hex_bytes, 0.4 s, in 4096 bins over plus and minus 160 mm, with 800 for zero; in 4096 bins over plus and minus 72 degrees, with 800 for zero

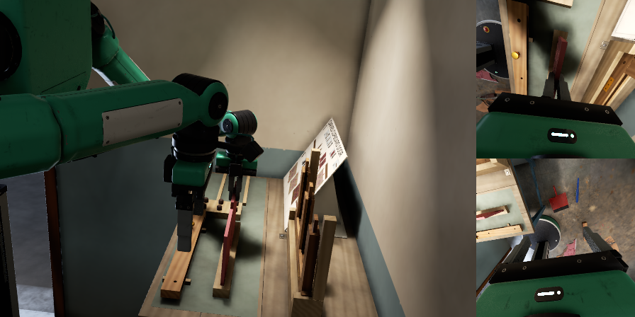R -48 381 687, 0 100 0, -8 0 -100, 110. L 32 567 1203, 0 100 0, 100 0 -8, 7. Base. Camera 1519, 3 35 93, 100 -7 0

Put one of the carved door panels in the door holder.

8008008008008008000007E38245D8800800800FEF800800800
